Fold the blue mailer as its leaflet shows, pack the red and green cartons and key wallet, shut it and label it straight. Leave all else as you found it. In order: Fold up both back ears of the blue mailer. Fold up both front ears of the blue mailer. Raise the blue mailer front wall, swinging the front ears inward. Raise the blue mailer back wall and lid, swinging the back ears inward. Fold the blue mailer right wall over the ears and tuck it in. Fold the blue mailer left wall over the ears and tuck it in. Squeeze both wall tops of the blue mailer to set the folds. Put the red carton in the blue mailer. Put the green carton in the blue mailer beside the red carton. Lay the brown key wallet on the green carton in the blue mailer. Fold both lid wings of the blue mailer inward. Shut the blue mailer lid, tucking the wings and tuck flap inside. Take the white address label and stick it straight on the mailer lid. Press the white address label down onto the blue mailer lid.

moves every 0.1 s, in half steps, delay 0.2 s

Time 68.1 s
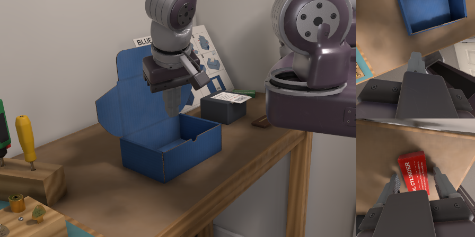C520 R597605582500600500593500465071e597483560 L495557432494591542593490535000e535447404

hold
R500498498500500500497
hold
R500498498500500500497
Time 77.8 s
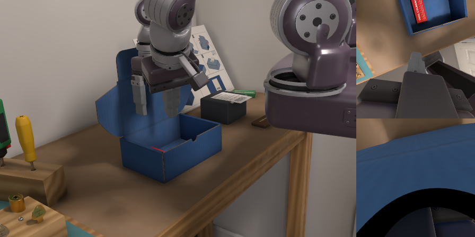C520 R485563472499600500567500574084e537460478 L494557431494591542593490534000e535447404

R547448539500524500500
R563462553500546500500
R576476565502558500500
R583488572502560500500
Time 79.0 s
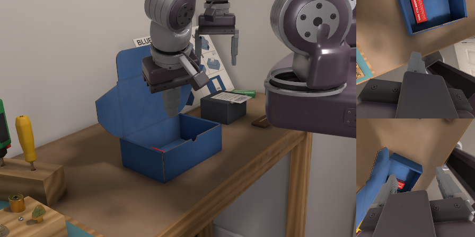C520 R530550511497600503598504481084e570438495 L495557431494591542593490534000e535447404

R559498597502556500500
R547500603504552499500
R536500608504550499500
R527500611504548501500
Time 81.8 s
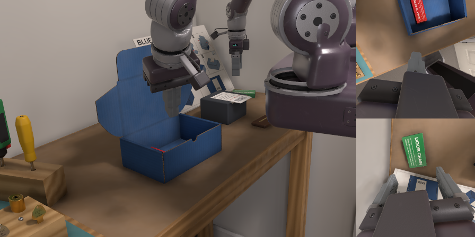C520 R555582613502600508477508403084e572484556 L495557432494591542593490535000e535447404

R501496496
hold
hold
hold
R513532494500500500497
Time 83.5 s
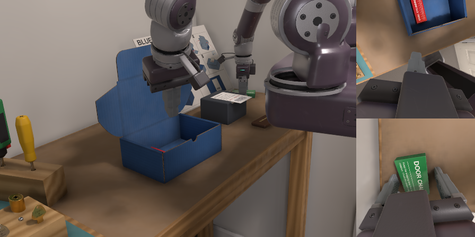C520 R561605612502600507478507403078e574499561 L495557432494591542593490535000e535447404

R500496498500500500497
hold
R502498498500500500497
hold
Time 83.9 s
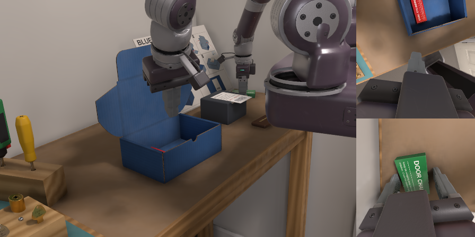C520 R561605612502600507478508403072e574499561 L495557432494591542593490535000e535447404

R500496498500500500497
R501496496
R501498496500500500497
hold
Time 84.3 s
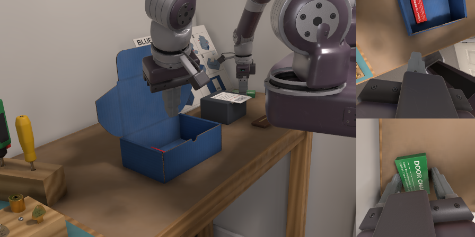C520 R561605612502600507478508403066e574499561 L495557432494591542593490535000e535447404

R500496498502500500497
hold
R502498498500500500497
hold
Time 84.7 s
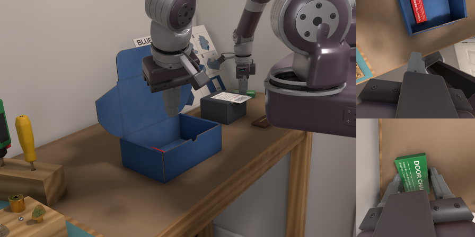C520 R561605612502600508478508403060e574499560 L495557432494591542593490535000e535447404

R500498498500500500497
R500496498
R501496496500500500497
hold
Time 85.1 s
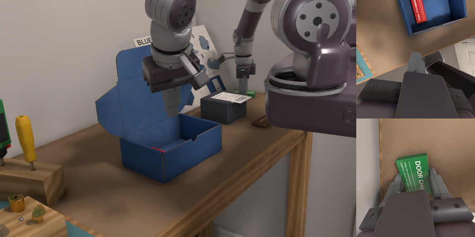C520 R561605612502600507478508403055e574499561 L495557432494591542593490535000e535447404

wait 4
R502494498
hold
hold
hold
R500450498
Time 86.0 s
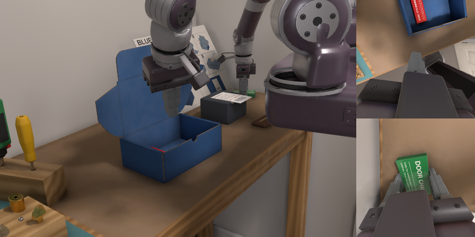C520 R561605612502600507479508403055e575499561 L495557432494591542593490535000e535447404

R498404498
R495388495
R491400489
R491418481
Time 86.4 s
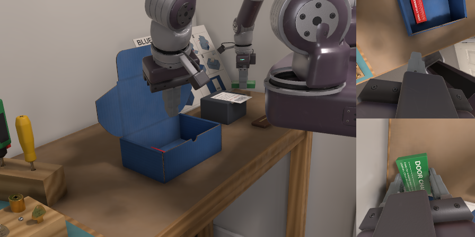C520 R561590611502600508479508403055e575486558 L495557432494591542593490535000e535447404

R490442468500498500500
R489464446498480500500
R488476424498460500500e492440469 Le500500498
R489486404498450498500
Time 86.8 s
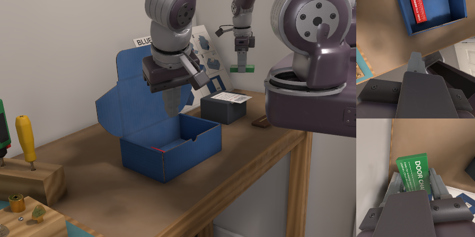C520 R558577605502600508484508402055e575474551 L495557432494591542593490535000e535447404

R489492391498448498500
R489496387496448497500
R491498386496448497500
R491498386492448497500
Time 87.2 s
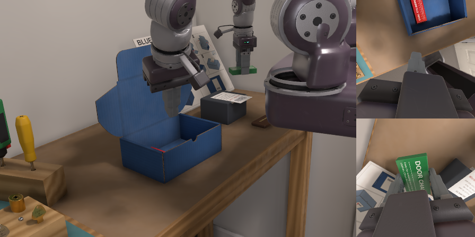C520 R556576583500600508522507403055e572462543 L495557432494591542593490535000e535447404

R490498384490448497500
R492498384489448494500
R492498384487448494500
R492500384487446494500
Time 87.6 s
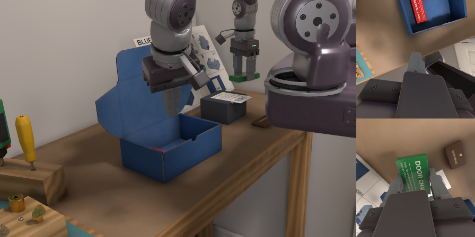C520 R554576559502600503557501418055e568456533 L495557432494591542593490535000e535447404

R489500386489446494500
R480498392493446495500
R469498401494446497500
R455500413494444499500
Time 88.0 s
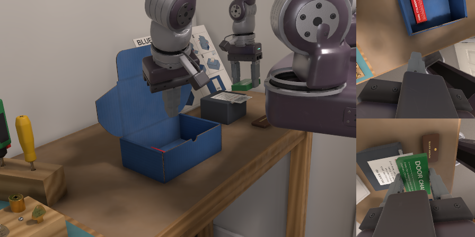C520 R551576535506600498584493447055e561453522 L495557432494591542593490535000e535447404

R443502426496444501500
R434502435498444502500
R428500436497444504500
R426500435497444506500
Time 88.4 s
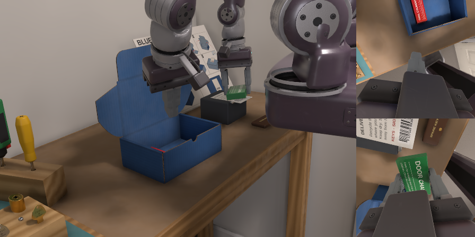C520 R539577519508600499599492486055e552453510 L494557432494591542593490535000e535447404

R426500437499444508500
R426500437499444508500
R426500437497444508500
R426500437497444506500
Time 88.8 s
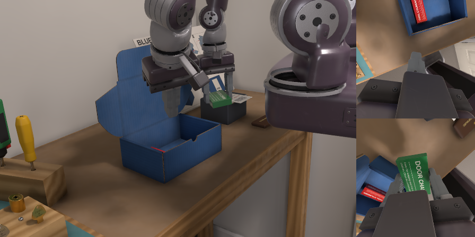C520 R523577505504600501596496527055e544455499 L494557431494591542593490535000e535447404

R426502437497444506500
R426502435497444504500
R431500440498448502500
R459498462498468502500
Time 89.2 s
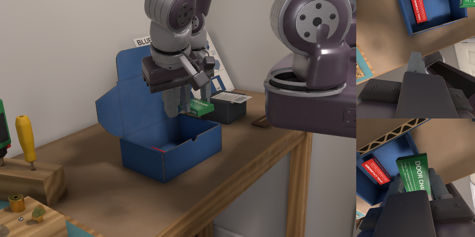C520 R506578492501600501577499564055e538459490 L494557431494591542593490535000e535447404

R486498486498488502500
hold
hold
hold
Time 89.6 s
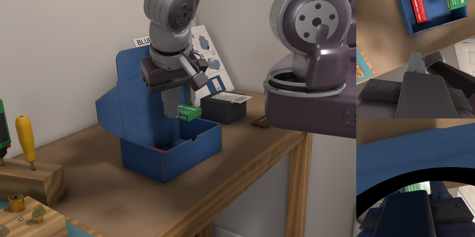C520 R501578487500600500566500575055e536461487 L494557431494591542593490535000e535447404

hold
R502500500
R504500503
hold
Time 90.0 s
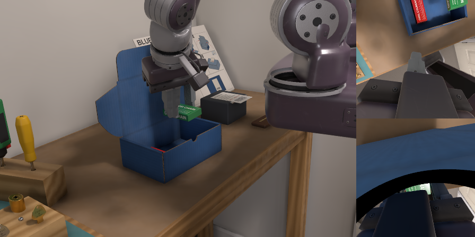C520 R501578487500600500567500575055e536462487 L494557431494591542593490535000e535447404

hold
hold
R500536502
R497572506500502500500
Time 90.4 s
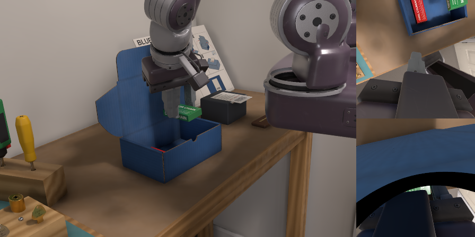C520 R501578487500600500567500575055e536462487 L494557431494591542593490535000e535447404

R499584506
R499578506
R499562504
R501544504500502502500
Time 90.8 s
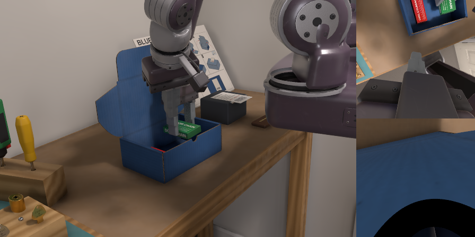C520 R500595489501600500567500574055e528475488 L494557431494591542593490535000e535447404

R502532502
R502524502
R502512502
hold
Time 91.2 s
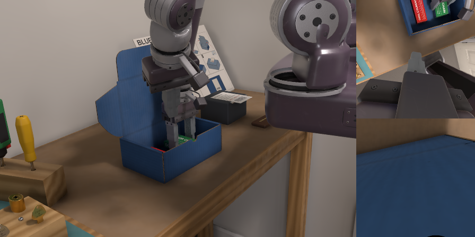C520 R499603489500600500568500573055e525482489 L494557431494591542593490535000e535447404

hold
hold
R502498500500500500513
hold
hold
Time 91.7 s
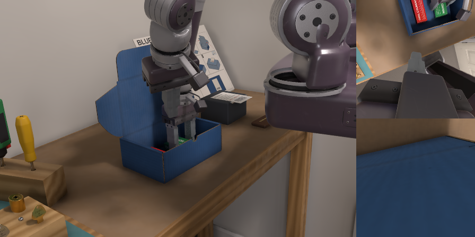C520 R499604489500600500568500573066e525482489 L494557431494591542593490535000e535447404

hold
R502474498
R504432499
R505400497
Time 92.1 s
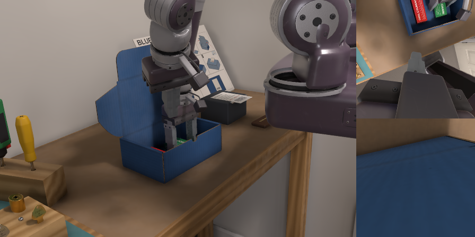C520 R499602489500600500568500573068e526481489 L494557431494591542593490535000e535447404

R506392497
R506402499
R504420501
R511440506500496500500
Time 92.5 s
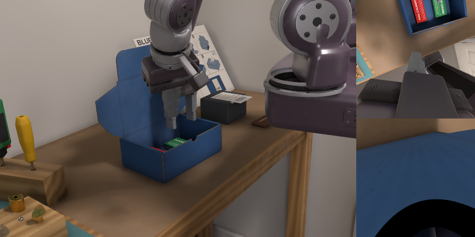C520 R500580489499600500568501573068e535464488 L495557431494591542593490534000e535447404

R522454515502490502500
R539462527499478504500
R557468540499464508500
R570472550498456512500
